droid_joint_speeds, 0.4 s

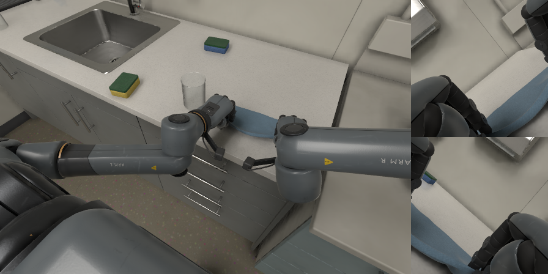R joints 94 41 -99 119 -164 74 -70, 531 44 31, 49 11 -86, 84 21 51, 0, tips 16 39 124, 24 51 125, 6 51 124, -13 42 58. L joints 0 66 -38 133 -20 -50 80, 517 194 28, 51 -5 -86, -86 7 -51, 0, tips 17 -37 124, 24 -52 125, 6 -49 124, -13 -42 58. Torso joints 651. Camera 115 38 489, 53 31 -79, 50 -87 0

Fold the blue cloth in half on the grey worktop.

[0.00, 0.00, 0.00, 0.00, 0.00, 0.00, 0.00, 0.74, -0.002, -0.048, 0.007, 0.005, 0.034, -0.002, 0.000, 0.035, 0.003, 0.000, -0.004, 0.014, 0.00, 0.00, 0.00, 0.00, 0.00, 0.00, 0.00, 0.75, -0.001, 0.044, 0.006, 0.003, -0.038, 0.002, 0.000, -0.034, 0.003, 0.001, 0.002, 0.014, 0.000]
